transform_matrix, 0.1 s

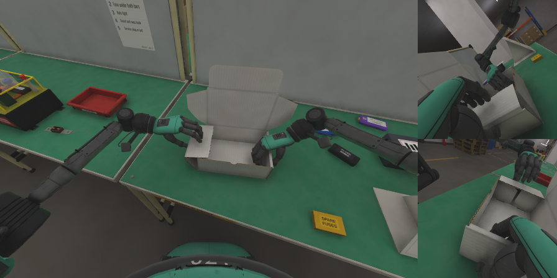R 406 -200 25, -32 14 -94, 13 99 10, 26, tips 15 26 125, 21 67 125, 4 67 125, -13 67 121, -28 70 109. L 461 63 85, -2 -62 -78, 3 78 -62, 47, tips 15 -20 124, 21 -82 125, 4 -84 125, -12 -86 121, -28 -88 109. Base. Head 0 46. Camera 115 2 529, 63 0 -77, 0 -100 0
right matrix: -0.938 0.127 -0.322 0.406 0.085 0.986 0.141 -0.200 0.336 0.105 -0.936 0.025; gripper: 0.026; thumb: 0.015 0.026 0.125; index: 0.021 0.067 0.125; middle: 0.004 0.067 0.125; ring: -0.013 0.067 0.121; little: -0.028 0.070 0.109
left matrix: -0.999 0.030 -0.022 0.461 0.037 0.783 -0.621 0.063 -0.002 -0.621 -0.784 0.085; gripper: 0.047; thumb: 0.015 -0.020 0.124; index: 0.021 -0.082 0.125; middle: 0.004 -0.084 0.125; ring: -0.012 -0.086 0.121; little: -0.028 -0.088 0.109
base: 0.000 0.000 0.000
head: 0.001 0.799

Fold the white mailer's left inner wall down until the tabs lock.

right matrix: -0.914 0.138 -0.383 0.402 0.087 0.985 0.146 -0.203 0.397 0.100 -0.912 0.013; index: 0.022 0.067 0.125; middle: 0.004 0.066 0.125; ring: -0.012 0.067 0.121; little: -0.027 0.070 0.109
left matrix: -0.996 0.051 -0.070 0.458 0.081 0.832 -0.548 0.038 0.030 -0.552 -0.833 0.090; gripper: 0.063; thumb: 0.015 -0.006 0.124; index: 0.021 -0.085 0.125; middle: 0.004 -0.085 0.125; little: -0.028 -0.089 0.109
head: 0.003 0.799
